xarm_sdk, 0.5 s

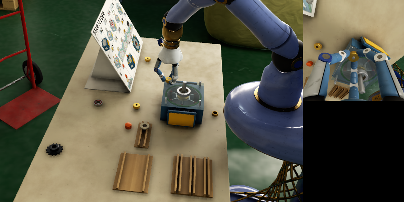R 467 -61 97, 0 0 -100, -98 -22 0, 20, tips 0 -18 146, 16 8 145, -15 10 146. Base. Camera 167 1191 980, 22 -76 -61, -95 -31 4
arm.set_servo_cartesian([466.5, -60.9, 97.1, 179.9, 0.0, -77.4])
arm.set_gripper_position(119)
arm.move_thumb(0.0, -17.7, 145.8)
arm.move_index(16.0, 8.4, 145.4)
arm.move_middle(-14.8, 10.3, 145.8)
base.move(0.0, 0.0, 0.0)

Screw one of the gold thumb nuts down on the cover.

arm.set_servo_cartesian([465.4, -60.2, 95.7, 179.4, -0.1, -114.1])
arm.set_gripper_position(29)
arm.move_thumb(0.0, 0.1, 136.2)
arm.move_index(-7.0, -2.6, 131.4)
arm.move_middle(6.6, -4.8, 131.2)
